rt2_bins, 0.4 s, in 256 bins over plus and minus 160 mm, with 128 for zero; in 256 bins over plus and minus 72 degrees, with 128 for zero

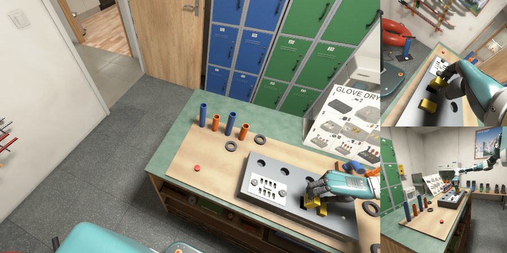R 434 -284 149, -10 22 -97, 2 97 22, 15, tips 15 32 124, 23 62 125, 6 61 125, -10 42 56, -22 42 51. Base. Camera 122 23 732, 56 25 -79, 40 -92 0

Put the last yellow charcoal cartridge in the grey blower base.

0 128 128 124 128 128 128 255 128 128 128 128 128 128 128 128 128 128 128 128 128 128 128 128 128 128
